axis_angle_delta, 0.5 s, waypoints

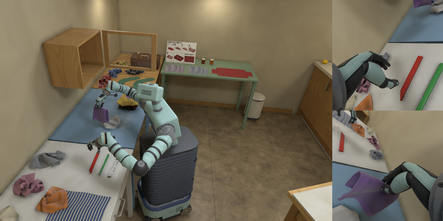R 459 -328 215, 19 6 -98, 92 34 20, 3, tips 9 27 105, 18 41 105, 2 44 107. L 561 83 142, 9 -11 -99, -66 74 -14, 42, tips 13 -12 105, 18 -67 105, 4 -67 105. Base. Camera 610 1334 1227, -34 -77 -54, -93 37 5

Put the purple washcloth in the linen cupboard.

right position: -0.3 -6.8 2.3; rotation: 0.09 -0.38 -0.92 15.1; gripper: 0.1; thumb: 0.6 2.3 -0.8; index: -0.2 -1.2 -0.6; middle: 0.2 -1.0 -0.5
left position: 0.0 0.0 0.0; rotation: 0.92 0.32 0.22 0.1; gripper: 4.2; thumb: 0.0 0.0 0.0; index: 0.0 0.0 0.0; middle: 0.0 -0.1 0.0
base: 0.0 0.0 0.0
